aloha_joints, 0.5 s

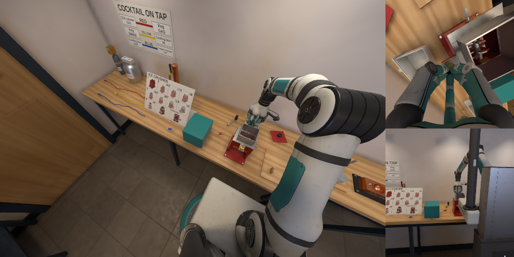R joints -14 35 90 2 64 -87, 595 140 197, -16 0 -99, -16 99 2, 11, tips 0 -14 147, 13 -3 146, 8 11 147, -6 10 147, -13 -5 147. Torso joints 706. Base. Camera 3 223 840, 48 28 -83, 50 -87 0
[-0.237, 0.606, 1.562, 0.040, 1.124, -1.512, 0.07, 0.000, -0.014, 0.147, 0.013, -0.003, 0.146, 0.008, 0.011, 0.147, -0.006, 0.010, 0.147, -0.013, -0.005, 0.147, 0.706, 0.000, 0.000, 0.000]

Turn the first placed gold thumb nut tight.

[-0.237, 0.607, 1.570, 0.035, 1.113, -0.441, 0.10, 0.000, -0.015, 0.146, 0.013, -0.004, 0.147, 0.006, 0.013, 0.147, -0.011, 0.013, 0.147, -0.014, -0.005, 0.147, 0.706, 0.000, 0.000, 0.000]
